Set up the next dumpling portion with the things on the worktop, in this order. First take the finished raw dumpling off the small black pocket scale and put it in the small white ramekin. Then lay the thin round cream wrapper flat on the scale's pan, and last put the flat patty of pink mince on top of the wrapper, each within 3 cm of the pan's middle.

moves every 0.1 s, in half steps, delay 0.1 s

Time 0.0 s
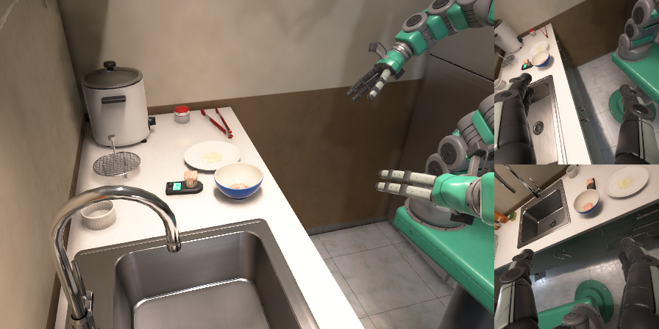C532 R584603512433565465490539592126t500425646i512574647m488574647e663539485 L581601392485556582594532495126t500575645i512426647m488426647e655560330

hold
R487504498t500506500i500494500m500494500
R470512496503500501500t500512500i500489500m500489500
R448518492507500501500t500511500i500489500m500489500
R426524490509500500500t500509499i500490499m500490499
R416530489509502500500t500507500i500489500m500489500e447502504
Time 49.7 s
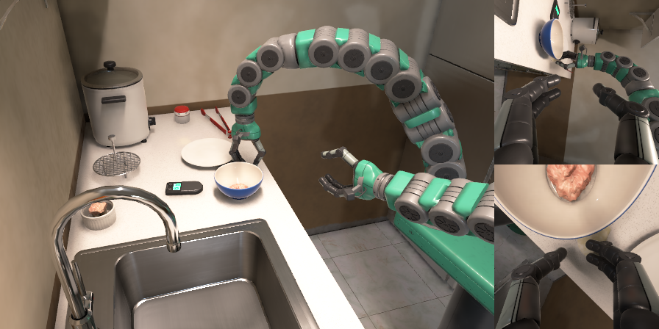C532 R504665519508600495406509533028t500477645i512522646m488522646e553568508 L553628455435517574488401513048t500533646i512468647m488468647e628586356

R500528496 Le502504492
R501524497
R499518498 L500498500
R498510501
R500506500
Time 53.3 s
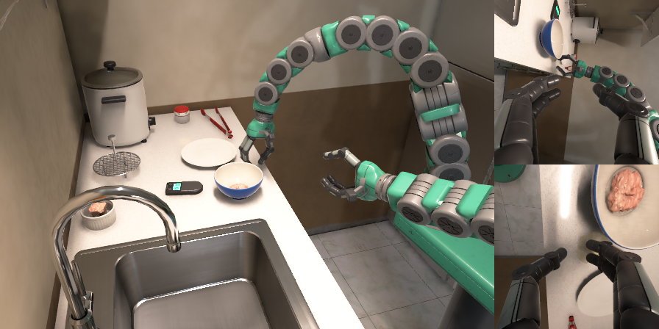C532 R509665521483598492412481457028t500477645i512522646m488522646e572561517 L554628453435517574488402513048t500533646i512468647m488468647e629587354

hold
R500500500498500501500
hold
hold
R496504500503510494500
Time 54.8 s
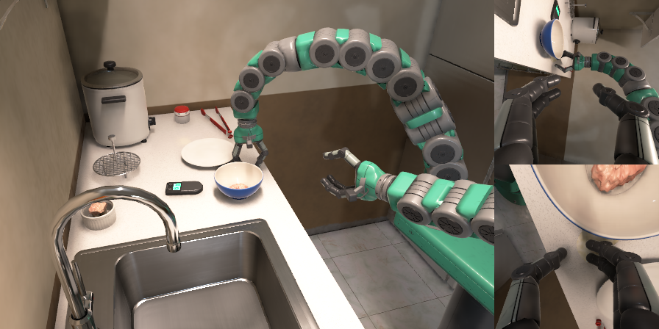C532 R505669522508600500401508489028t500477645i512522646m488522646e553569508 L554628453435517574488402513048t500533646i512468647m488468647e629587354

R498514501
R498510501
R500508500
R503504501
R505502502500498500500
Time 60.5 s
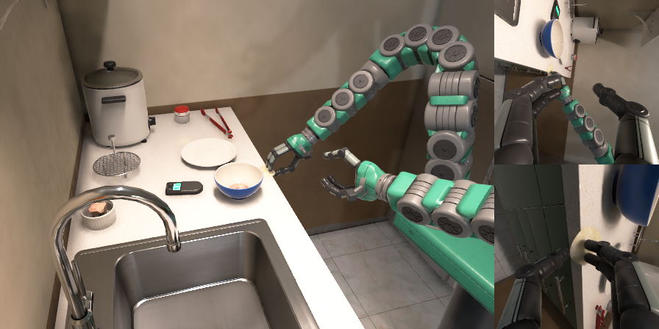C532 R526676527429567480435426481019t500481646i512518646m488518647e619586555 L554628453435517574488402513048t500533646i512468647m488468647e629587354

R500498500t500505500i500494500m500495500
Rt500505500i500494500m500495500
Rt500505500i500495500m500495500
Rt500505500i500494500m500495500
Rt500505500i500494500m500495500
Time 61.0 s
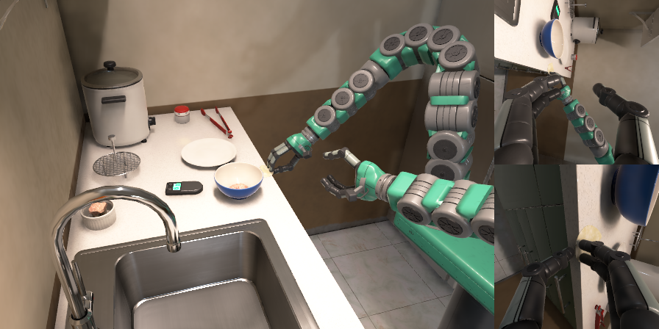C532 R526675527429567480435426481003t500490646i512510647m488510647e619585555 L554628453435517574488402513048t500533646i512468647m488468647e629587354

Rt500505500i500494500m500494500
Rt500506500i500494500m500494500
Ri500494499m500494499
Rt500505498i500495498m500495498
Rt500508496i500494497m500493497
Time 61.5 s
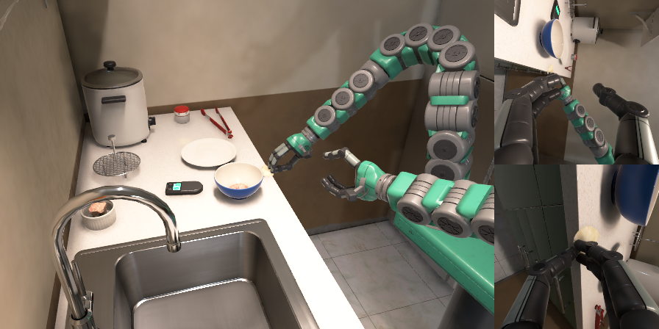C532 R526675527429567480435426481000t500494647i512503648m488505648e619585555 L554628453435517574488402513048t500533646i512468647m488468647e629587354

hold
Rt500507497
R499498498
R499494498
R497492499
R497488499
R496486497
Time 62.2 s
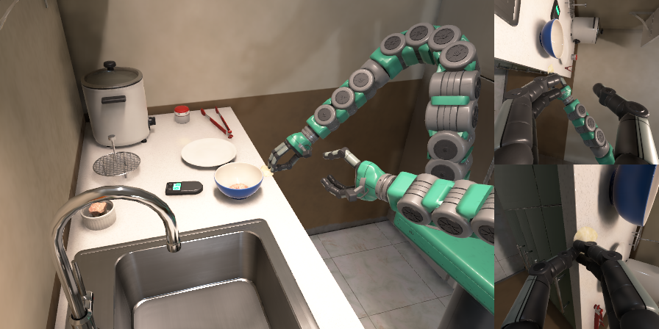C532 R525674526429567480435426481000t500495646i512502647m488505648e619584554 L554628453435517574488402513048t500533646i512468647m488468647e629587354

R496486497
R497488499
R497490499
R497494499
R498498501
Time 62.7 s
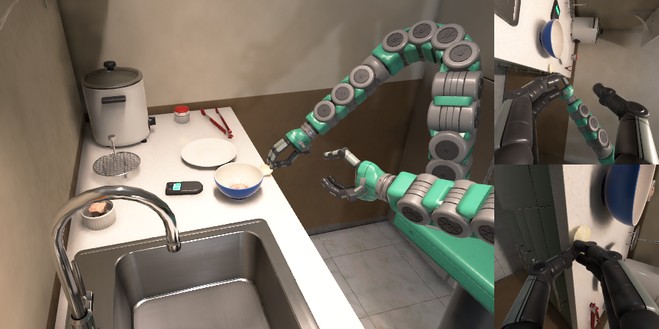C532 R524671526429567480435426481000t500495646i512502647m488505648e619581552 L554628453435517574488402513048t500533646i512468647m488468647e629587354

hold
hold
hold
R496492500
R493484499
R490476499
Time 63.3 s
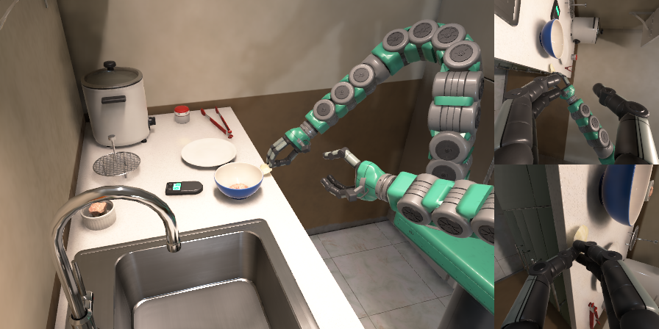C532 R524669526429567479435426481000t500495646i512502647m488505648e619581552 L554628453435517574488402513048t500533646i512468647m488468647e629587354

R487468500
R480466502500498500500
R475466500501494497500
R472468499503490494500
R468470504506486490500
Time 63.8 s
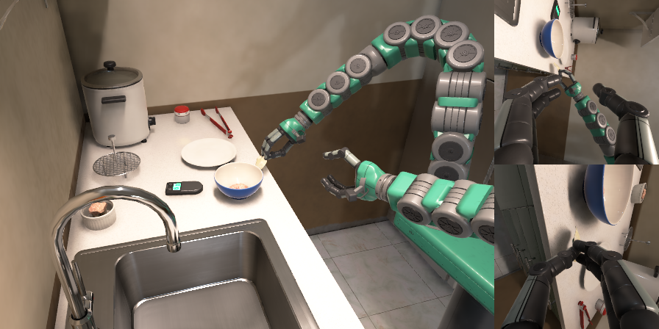C532 R519661526431569478435427479000t500495646i512502647m488505648e617575549 L554628453435517574488402513048t500533646i512468647m488468647e629587354

R468474504505484488500
R470478503504486491500
R477484499502488492500
R482488501502492495500
R491494500
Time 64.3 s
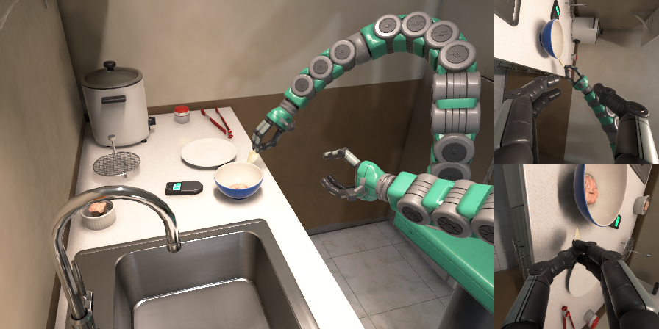C532 R511655526441576472432435467000t500496646i512502647m488504648e607569547 L554628453435517574488402513048t500533646i512468647m488468647e629587354

hold
hold
hold
hold
R499500503
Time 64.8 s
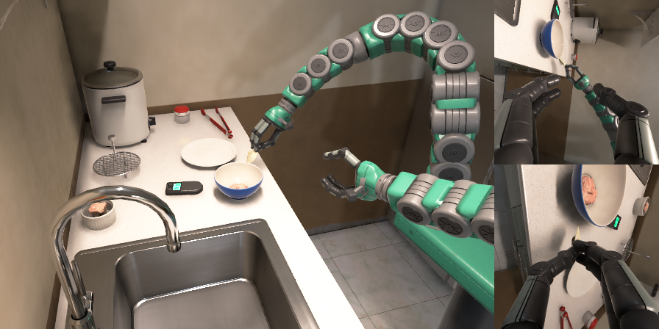C532 R511654526441576472432435467000t500496646i512502647m488504648e606569547 L554628453435517574488402513048t500533646i512468647m488468647e629587354

hold
hold
hold
hold
hold
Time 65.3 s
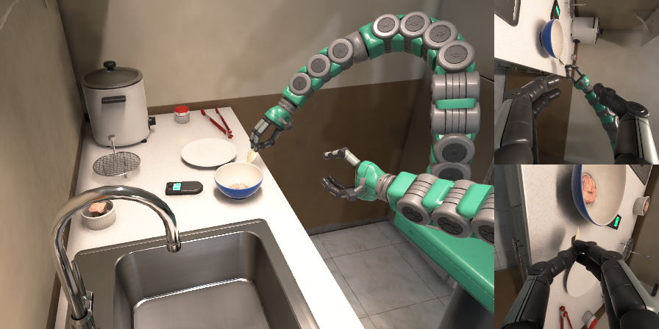C532 R511654527441576472432435467000t500496646i512502647m488504648e606569547 L554628453435517574488402513048t500533646i512468647m488468647e629587354

hold
hold
hold
hold
hold
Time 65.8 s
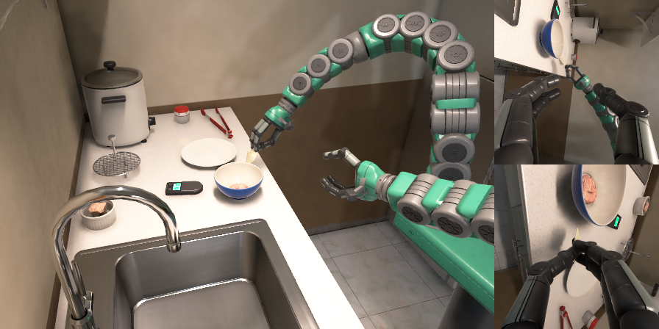C532 R511654527441576472432435467000t500496646i512502647m488504648e606569547 L554628453435517574488402513048t500533646i512468647m488468647e629587354

hold
hold
hold
R490498499500498500500 L479508500i500499500m500499500e484504504
R478494498500496500500 L457514501t500506500i500494500m500494500e466506512
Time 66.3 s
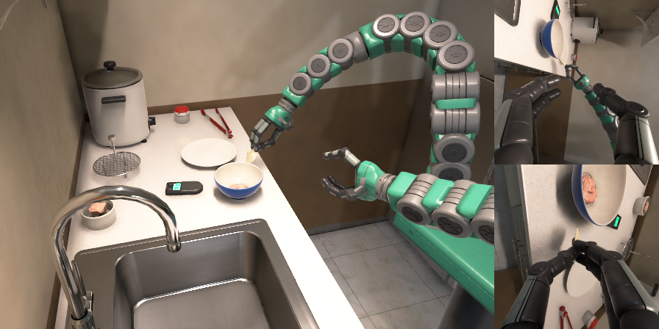C532 R510654527441576472432435467000t500496646i512502647m488504648e606569547 L553628453435517574488402513048t500533646i512468647m488468647e629587354

R467490498499492503500 L436520503e451506522
R456486494497492504500 L421526505e440504535
R446482493497492504500 L412528505e436508537
R442482490498490505500 L413526507501498502500e437506543
R439484488498488505500 L412526505501496502500e436502549
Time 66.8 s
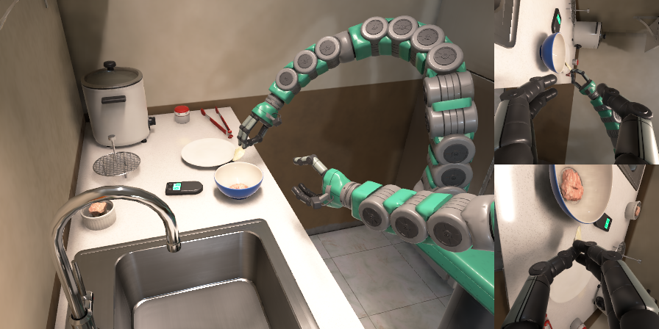C532 R499651525443574466436433463000t500496646i512502647m488504648e598571548 L533634454436517575488401513059t500539646i512463647m488463647e616591359

R439488483498488505500 L411528503
R441494475498490505500 L410528502
R442498473498490505500 L409530500501494502500
R444500469497488504500 L411528503
R448504463497486504500 L408528502
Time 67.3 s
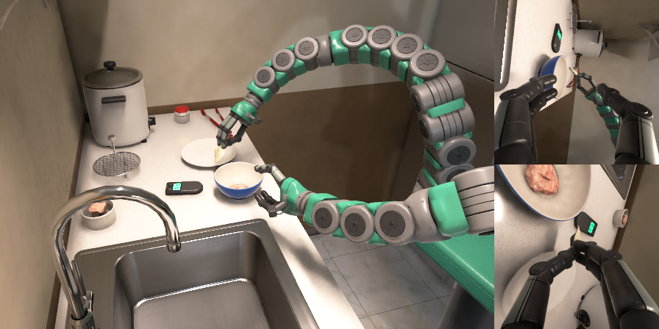C532 R484648520444572459442430458000t500496646i512502647m488504647e583576545 L512641456436517575489401512060t500539646i512462647m488462647e598592374

R448510460497486504500 L409528504501494502500
R452512458497488504500 L411528503
R454512457499490503500 L410528502
R456514458499490503500 L412526502502496504500
R462514459499490503500 L415528503
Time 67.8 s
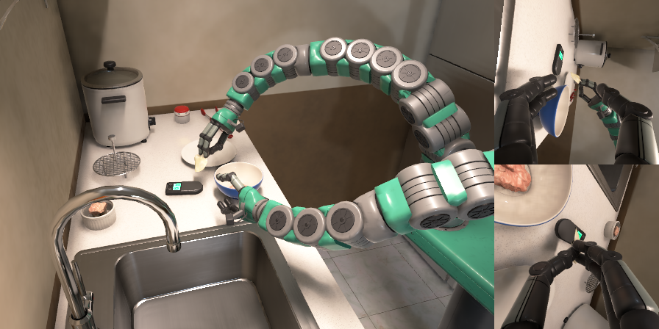C532 R469651508449569449450428452000t500496646i512502647m488504647e567583536 L485650457435517574489401512060t500539646i512462647m488462647e581600388

R468508470499492503500 L418526499502494504500
R478510476499494503500 L429520500
R482506485499496503500 L445520503
L458512502
R498500496 L470512500
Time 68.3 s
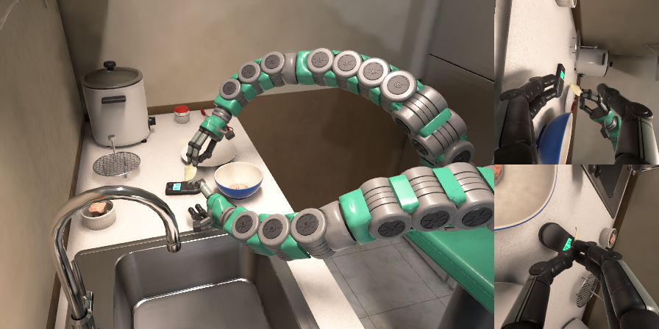C532 R462653501451568445455426450000t500496646i512502647m488504647e557589529 L466655458434515573490401512060t500539646i512462647m488462647e568614397

L485504501
hold
hold
hold
hold
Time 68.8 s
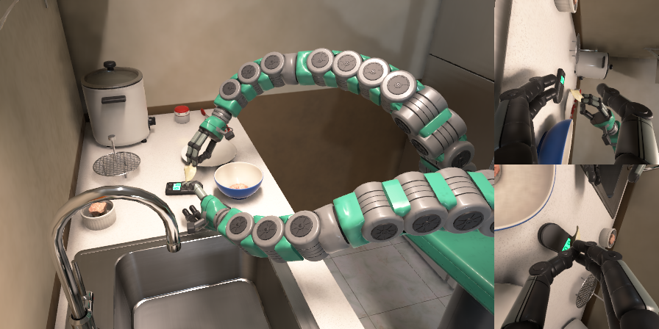C532 R462653501450567445455426450000t500496646i512502647m488504647e557589528 L463656458433514573491401511060t500539646i512462647m488462647e566618398

hold
hold
hold
hold
hold
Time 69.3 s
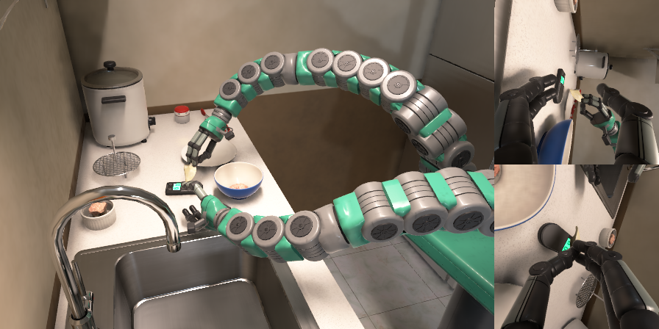C532 R462653501450567445455426450000t500496646i512502647m488504647e557589528 L463656458433514573491401511060t500539646i512462647m488462647e566618398

hold
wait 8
R496508502498500501500
R492516502496500505500e493512508
R488522502494500506500e490516515
R487528505492500507500e489522517
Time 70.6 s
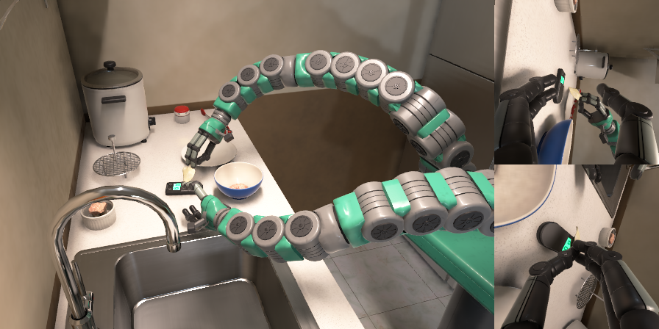C532 R462655501449566444456425451000t500496646i512502647m488504647e557590529 L463656458433514573491401511060t500539646i512462647m488462647e566618398

R488530507490500508500e491530516
R487528505490500508500e492534511
R489520504492500507500e493528508
R492516502496500505500e495518507
R497518504e498512508
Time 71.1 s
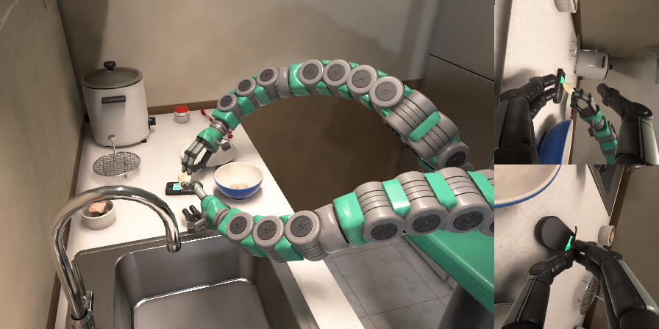C532 R458662502445558439461418457000t500496646i512502647m488503647e553598532 L463656458433514573491401511060t500539646i512462647m488462647e566618398

R503520505e501508511
R506520506
R506518503
R504512503
hold
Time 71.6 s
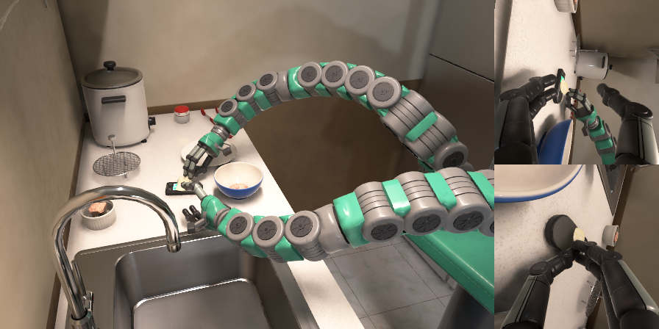C532 R459667503445557439462418457000t500496646i512502647m488503647e553600534 L463656458433514573491401511060t500539646i512462647m488462647e566618398

hold
hold
hold
hold
R499500498
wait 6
R501500502
R504498503t500505497i500496498m500496498
R505498504t500499499i500502499m500501499
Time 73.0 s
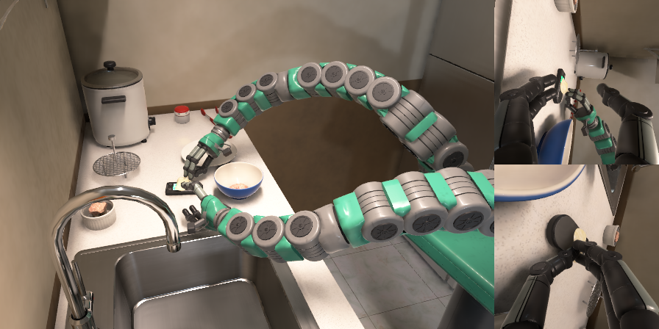C532 R459667503445557439462418457000t500496646i512502647m488503647e553600534 L463656458433514573491401511060t500539646i512462647m488462647e566618398

R506496506498500501500
R508496510t500493500i500507500m500507500
R509496513t500497500i500503500m500503500
R513494516t500492500i500507500m500508500
R516490516t500498500i500503500m500503500
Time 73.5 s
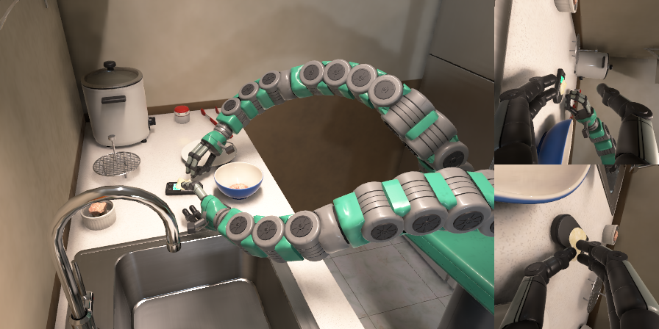C532 R461666506445556439462417458000t500491646i512507646m488508647e555600537 L463656458433514573491401511060t500539646i512462647m488462647e566618398

R513478516t500493500i500508500m500507500
R508466511t500491500i500510500m500509500
R505462502498504496500
R503464494494510494500
R502478492490518490500
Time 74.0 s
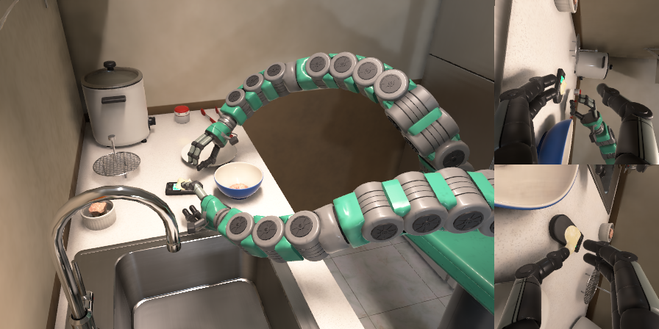C532 R464658508444557439460418460021t500480646i512518646m488518647e559595539 L463656458433514573491401511060t500539646i512462647m488462647e566618398

R502492492486524483500
R501498493483528482500
R498496496483528482500
R502496495483528482500
R501496493485528481500
